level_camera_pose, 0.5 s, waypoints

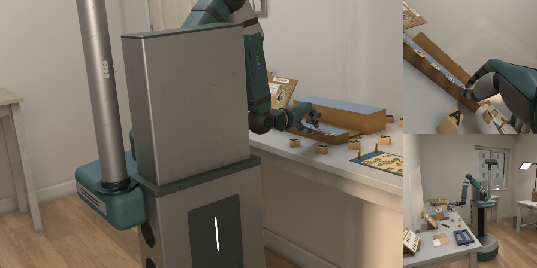R 310 436 1462, 57 73 38, 60 -68 41, 0, tips 15 36 124, 16 57 125, 7 44 74. Base. Camera 1283, -2 28 96, 100 8 0
R578609615557573538560432541000t500500500i500500500m500500500 B500500500

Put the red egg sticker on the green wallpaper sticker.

R578609615557573538561432541000t500504500i501495500
